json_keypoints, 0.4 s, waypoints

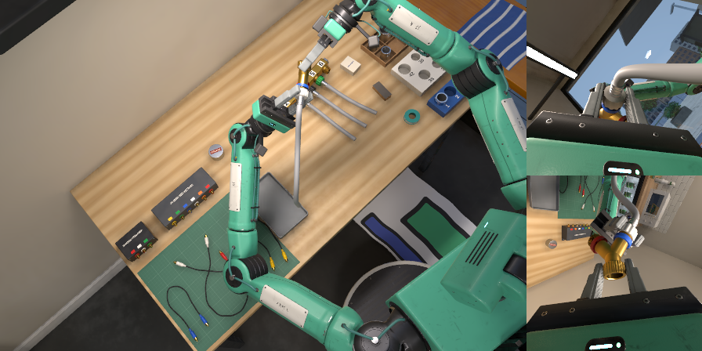R 688 -2 1362, -7 87 -48, -48 39 78, 33. L 636 47 1345, -27 -72 64, -42 -51 -75, 33. Camera 150 370 2332, 35 -12 -93, -57 -82 -11
{"right": {"points": [696.3, -106.5, 1419.3, 701.2, -12.1, 1340.7, 675.5, 8.9, 1382.4]}, "left": {"points": [668.0, 133.5, 1268.3, 624.8, 33.4, 1325.1, 647.1, 60.3, 1364.9]}}

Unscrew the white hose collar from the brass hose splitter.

{"right": {"points": [696.5, -107.5, 1420.0, 692.3, -5.7, 1355.9, 682.8, 2.0, 1371.7]}, "left": {"points": [668.0, 133.2, 1266.4, 621.3, 28.2, 1315.6, 651.0, 63.1, 1368.5]}}
